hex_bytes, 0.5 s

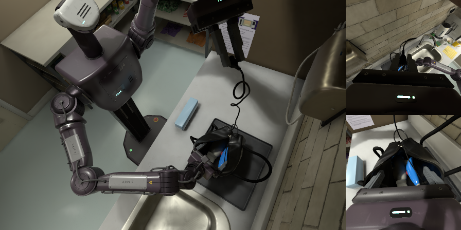R 80 843 219, 60 55 58, 69 0 -72, 110. L 86 310 279, 28 65 -71, -93 1 -36, 20. Base. Camera 1907, -11 89 45, 99 12 0

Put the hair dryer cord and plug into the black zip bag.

8008008008008008000019BB7BE72280E9487EBE9E800800800
